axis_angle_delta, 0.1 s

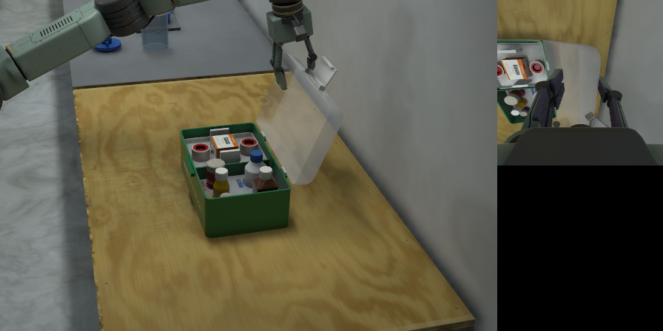R 857 -273 234, 17 -4 -98, 95 -26 17, 58. Base. Camera 15 -1486 883, 44 74 -51, 86 -50 2

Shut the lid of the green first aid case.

position: -0.4 0.1 0.2
base: 0.0 0.0 0.0
